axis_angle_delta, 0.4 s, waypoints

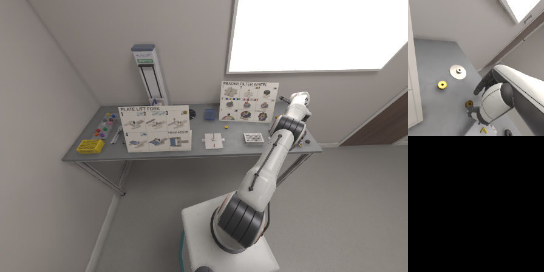R 538 -739 42, -1 0 -100, 22 -98 0, 21, tips 22 37 177, 22 96 178, 9 62 106, -14 57 94, -30 56 85. Base. Camera 16 129 767, 62 -20 -76, -31 -95 0

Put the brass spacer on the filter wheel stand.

position: -0.5 0.4 -0.4; rotation: 0.09 0.05 -0.99 0.5; gripper: 2.1; thumb: 0.0 0.0 0.0; index: 0.0 0.1 0.0; middle: 0.0 0.0 0.0; ring: 0.0 0.0 0.0; little: 0.1 0.0 0.0
